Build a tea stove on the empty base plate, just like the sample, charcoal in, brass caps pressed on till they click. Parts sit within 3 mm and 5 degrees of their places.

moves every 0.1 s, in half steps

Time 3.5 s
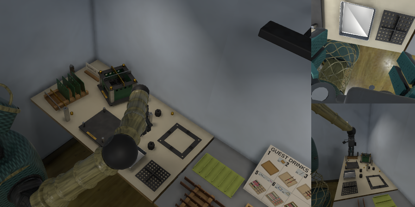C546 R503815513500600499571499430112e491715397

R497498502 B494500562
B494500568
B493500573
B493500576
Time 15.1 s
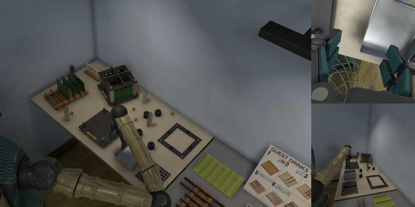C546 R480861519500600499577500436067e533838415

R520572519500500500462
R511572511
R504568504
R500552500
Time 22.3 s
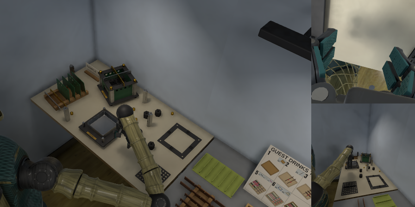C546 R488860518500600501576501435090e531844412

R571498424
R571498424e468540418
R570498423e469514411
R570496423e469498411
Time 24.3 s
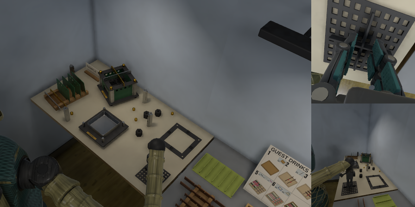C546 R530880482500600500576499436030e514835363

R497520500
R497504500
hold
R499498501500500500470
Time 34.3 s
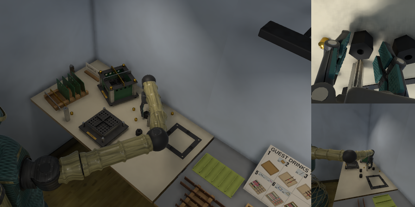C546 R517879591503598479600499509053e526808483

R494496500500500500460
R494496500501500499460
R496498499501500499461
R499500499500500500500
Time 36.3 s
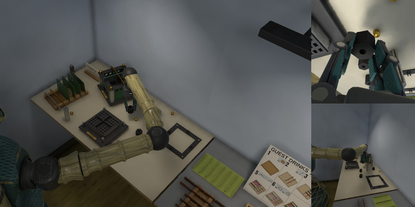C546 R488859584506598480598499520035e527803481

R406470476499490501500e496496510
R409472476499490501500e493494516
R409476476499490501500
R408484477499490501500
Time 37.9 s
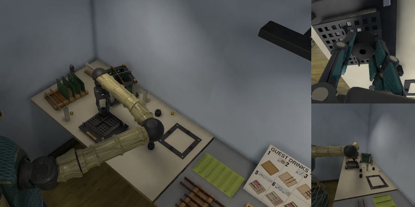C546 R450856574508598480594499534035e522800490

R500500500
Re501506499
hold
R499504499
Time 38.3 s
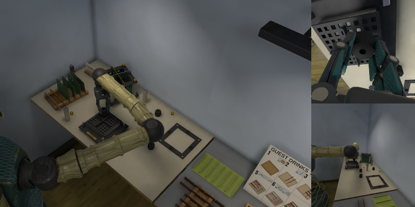C546 R451857574508598480594499534035e522801490

R496518499
R494528500
R497522500
R499512499
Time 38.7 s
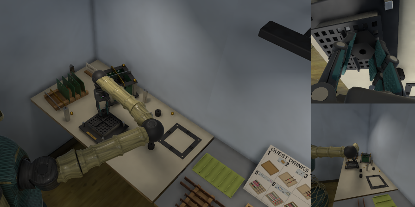C546 R450861574508598480594499534035e522802491

R499506499
hold
hold
hold
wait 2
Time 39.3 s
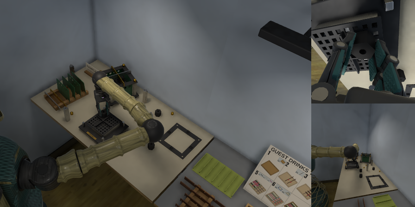C546 R450862573508598480594499534035e522802491

R497498500
hold
hold
R499498499500500500512
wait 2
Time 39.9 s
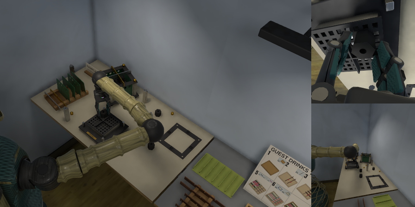C546 R450862573508598480594499534048e522802491

hold
hold
R500482500
R500458500500500500512
R521446490503498500500e511496477
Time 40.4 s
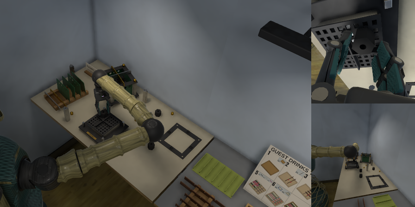C546 R450859573508598480594499534048e522801490

R553452477506494500500e526504444
R580476469507490504500e534514422
R591498466507486504500e535524412
R593514465509486503500e534528405
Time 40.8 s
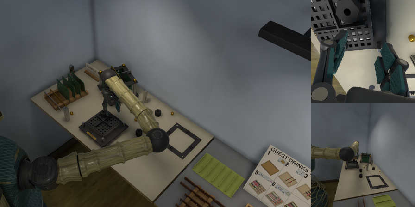C546 R464852569507599485592500540060e529804475

R591520463509488503500e528532408
R591524463509488503500
R591528463510488504500
R591530463509488506500
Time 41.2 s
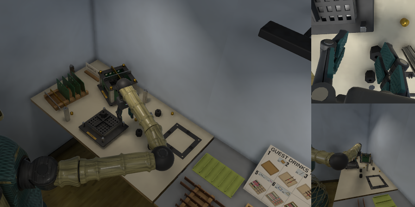C546 R487857560504600494587499550060e535810454

R591530463507488504500
R580534469507490501500
R563536475506492503500
R538526484504494501500
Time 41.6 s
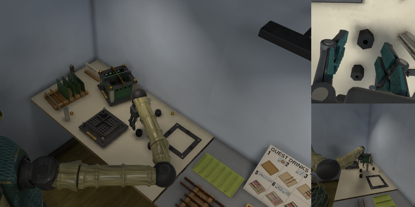C546 R505865554501600499583500556060e536816437

hold
hold
hold
hold
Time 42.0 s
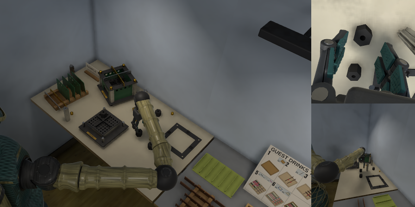C546 R507867553501600500582500557060e537816435

hold
R493498502
R492498503
R493498502
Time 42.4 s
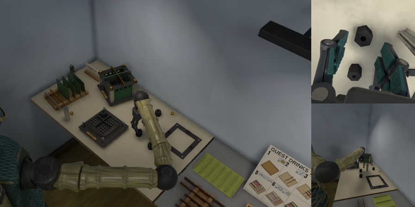C546 R506866553501600500582499557060e536816436

hold
hold
R500502500
R500504500
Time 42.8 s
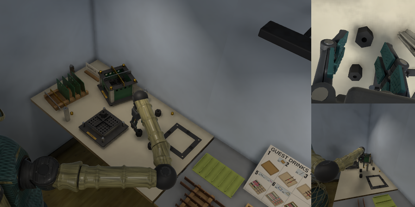C546 R506866553501600500582499557060e536816436

R503530500500498503500
R506562500
R506566500
R503552500
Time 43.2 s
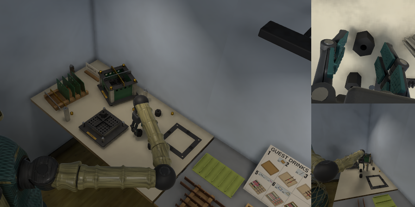C546 R506876553500600499581500558060e536817436

R499526499
hold
hold
R494496500500500500460
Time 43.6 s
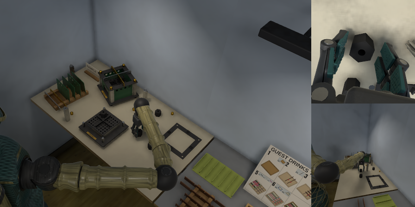C546 R507880553500600500582500558060e536817436

R494496500500500500460
R494498500500500500460
R494500500500500500490
R496500499500500500490
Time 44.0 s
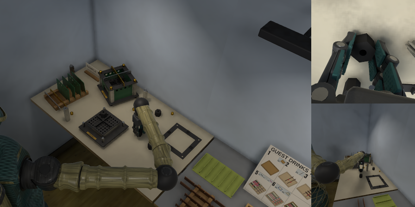C546 R507880553500600500582501558035e536817436

R499500499500500500490
R500500500
hold
hold
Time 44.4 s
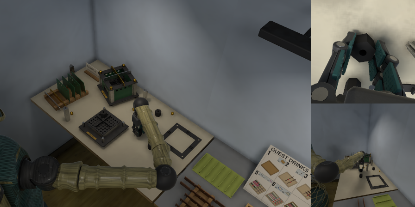C546 R506880553500600500582500558035e536817436

hold
hold
hold
hold
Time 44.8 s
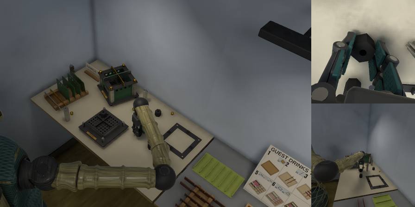C546 R506880553500600500582501558035e536817436

R504500499
R506502500
R504502499
hold
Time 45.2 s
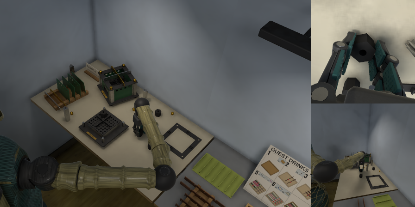C546 R507880553499600500582501558035e536817435

hold
R500474500
R497444500
R483420503500502500500
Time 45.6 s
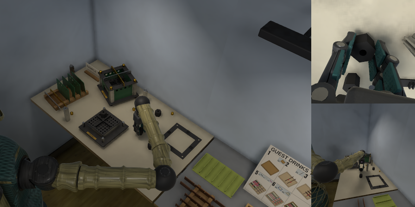C546 R508874553499600500582501558035e536817435

R463412506499506499500
R437422514499510499500
R414440517499514499500
R401460518499516499500
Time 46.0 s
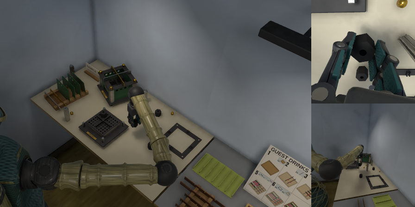C546 R496858555500600500586500551035e536814442

R396476519500516500500
R394488520500518500500
R400496520500518500500
R415510518500516500500
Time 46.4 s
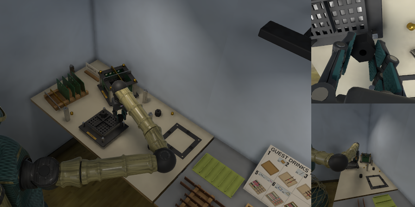C546 R474855559501600500592499539035e534809456

R437518514501512501500e493498535
R469516506500506503500
R499510501500502503500
hold
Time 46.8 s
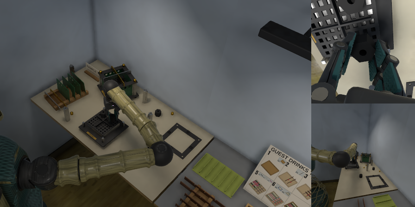C546 R465858561501600499594499534035e533808461

hold
hold
hold
R494496500
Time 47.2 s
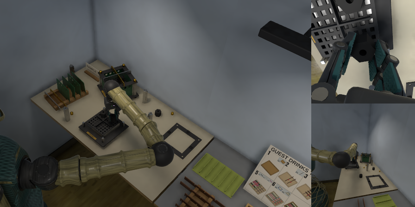C546 R465858561501600500594499534035e533808461

R494496500
hold
R501500499
hold
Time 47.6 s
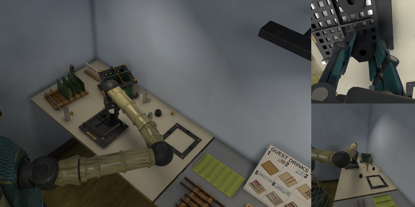C546 R465857561500600500594500534035e533808461

R496498499
hold
R499510501
R497526503
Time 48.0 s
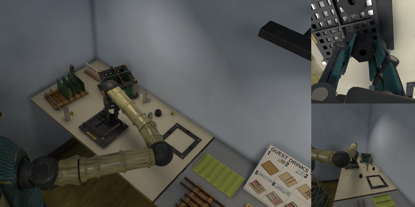C546 R464858561501600500594499534035e533808462

R496530501
R497518500
R499508499
R499504499
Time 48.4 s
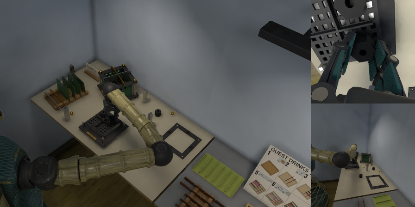C546 R464863561501600500594500534035e533809462

hold
hold
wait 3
R501500499
hold
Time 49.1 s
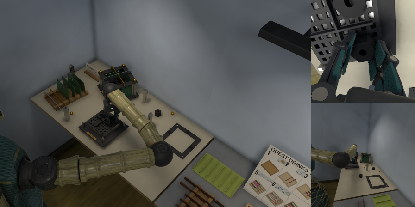C546 R464863561501600500594500534035e533809462

hold
R500500500500500500512
hold
hold
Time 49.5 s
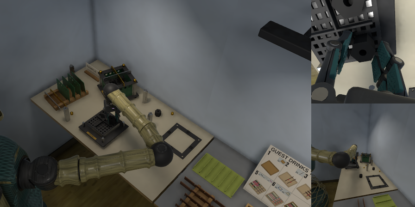C546 R464864561500600500594500534048e533809461

hold
hold
R497484500
R499462499500500500512
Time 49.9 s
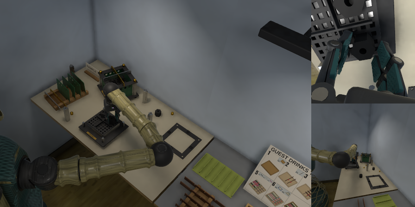C546 R464861561501600500594500534048e533809461

R515450490
R543450475
R567464465
R581488456500498500500
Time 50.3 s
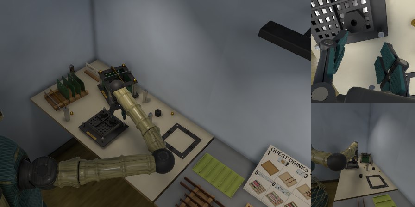C546 R476852555500600500594500534060e535810453

R584506453
R584512453499498499500
R586516455
R584520453499498499500
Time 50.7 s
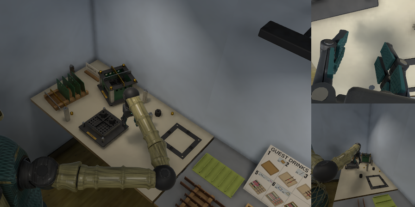C546 R495855545500600500593500536060e536816435

R586520452
R586522452e496516427
R584524453501498499500e492516434
R583526455e491520441
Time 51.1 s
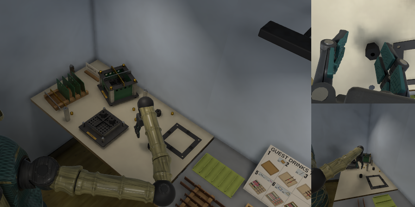C546 R515861535500600500593500537060e536821419

R570528462499498499500
R556532468499498499500
R536522480
R514508488
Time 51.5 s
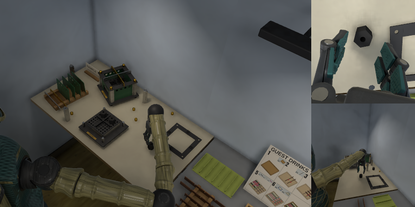C546 R527867529500600500592500538060e534824410

R497498497
hold
R490496502
R490496502
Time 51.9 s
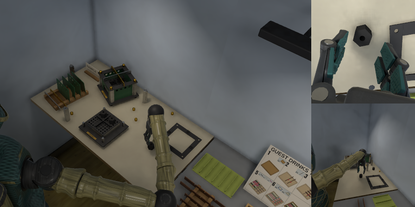C546 R527867529500600500592500538060e534824409

hold
R490496502
R489496503
hold
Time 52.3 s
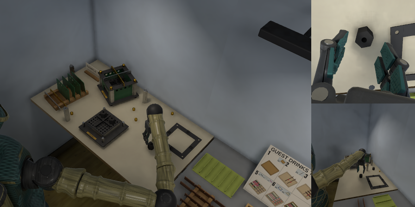C546 R525866530501600500592500538060e534824410

hold
hold
hold
R503538500500498500500
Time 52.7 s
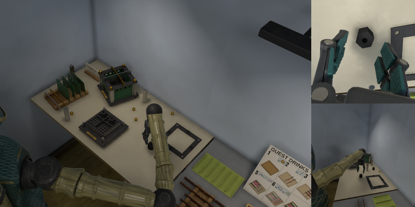C546 R525867530501600500592499538060e534824410

R507570498
R508568500501498501500
R506550500
R501528499
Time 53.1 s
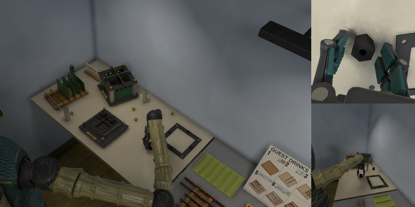C546 R526880530500600500592500540060e534824409

hold
hold
R500498500500500500460
R499498501500500500460
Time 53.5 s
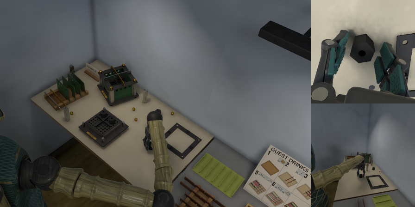C546 R526880530500600500592500540058e534824408

R497498500500500500460
R496498499499500499461
hold
hold
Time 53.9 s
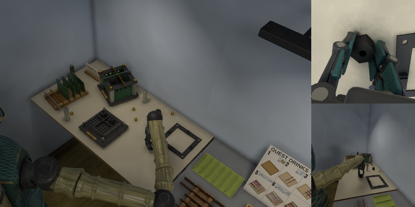C546 R526880530500600499592500539035e534824409

hold
hold
hold
R497498500
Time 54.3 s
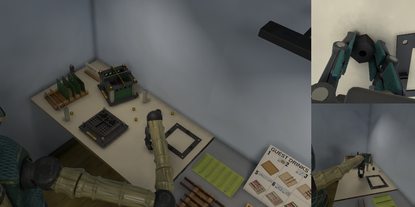C546 R526880530500600499592500539035e534824409

R500500500
R503500500
hold
R499500499
hold
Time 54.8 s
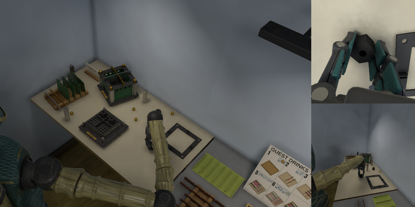C546 R527880530500600499592500540035e534824409

hold
R492474503
R479448505
R448444511500502500500
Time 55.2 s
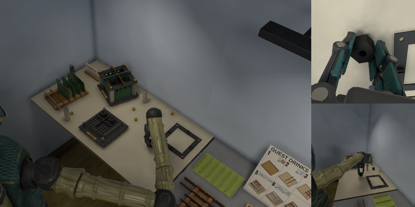C546 R523873530500600500592500539035e534824409

R418450521
R403458525500502500500
R399462524
R399464524499502501500
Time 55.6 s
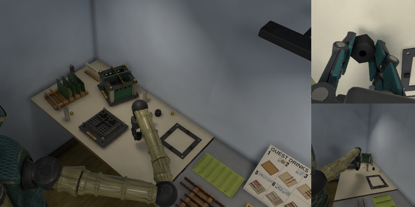C546 R503864535501600500593499538035e536822418

R400466526499502501500
R399470527499502501500
R399472527
R401474527500502503500
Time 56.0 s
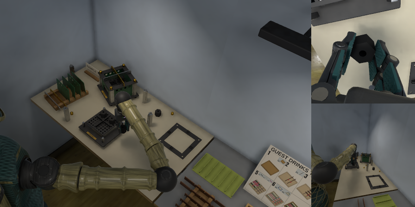C546 R480856541501600500593499536035e537817434

R404478527500504503500
R406486525
R410496527500502500500
R423514522
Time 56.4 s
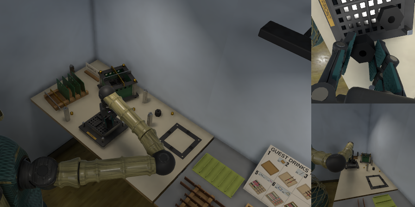C546 R461854545501600500594499535035e535810451

R438528515
R466522506500502503500
hold
R500500500501500501500
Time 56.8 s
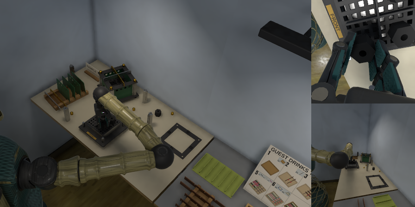C546 R453858547501600499594500534035e534808458

hold
R497502500
R499516501
R499530501
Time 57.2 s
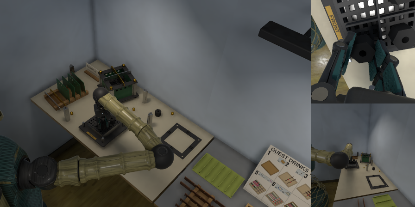C546 R453860548501600500594499534035e534808458

R499526501
R500512500
R500504497
R499502499
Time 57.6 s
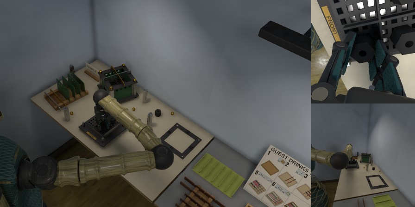C546 R453863547501600500594499534035e534809458

hold
R499500501
hold
hold
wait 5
